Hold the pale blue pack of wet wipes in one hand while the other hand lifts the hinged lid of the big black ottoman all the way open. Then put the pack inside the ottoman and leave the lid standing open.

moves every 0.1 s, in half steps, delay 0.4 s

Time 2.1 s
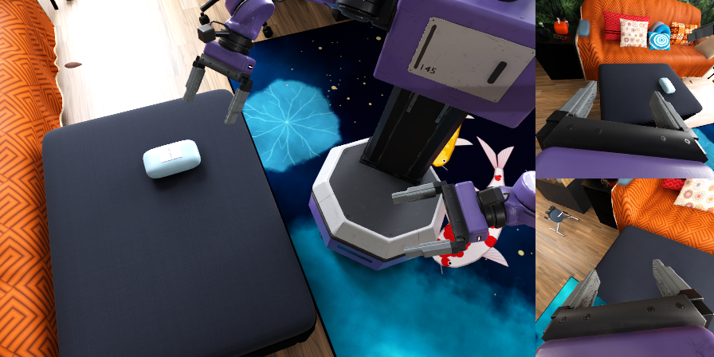C561 R472669378461567436415501553094e506672487 L562672318408539495495503600094e689616322

hold
hold
R490524502500508500500
R479548505498516502500
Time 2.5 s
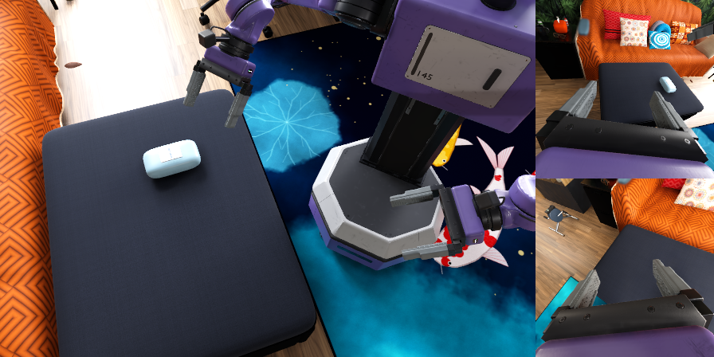C561 R472670378461566436415501553094e506673487 L562673318408539495496503600094e689617322

R463578510497524505500
R456598515497530505500
R453612523497534505500
R454618531497534505500
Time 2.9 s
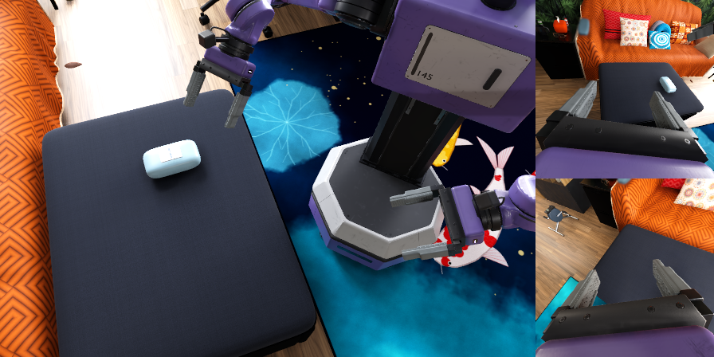C561 R471674378458566438418501557094e507674488 L562673318408539495495503600094e689617322

R458622541497532507500
R461622548497530507500e547522519
R466620556499528504500e538502525
R471618563499524504500e527478528
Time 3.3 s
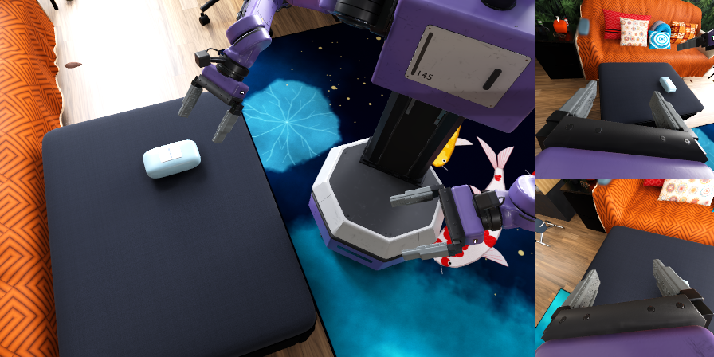C561 R464689381447564445428500569094e513677491 L562673318408540495495503600094e689617322

R478616570498522502500e519464530
R483614573498518502500e514462528
R485610577498518502500e509466521
R485610577498516502500e504472516
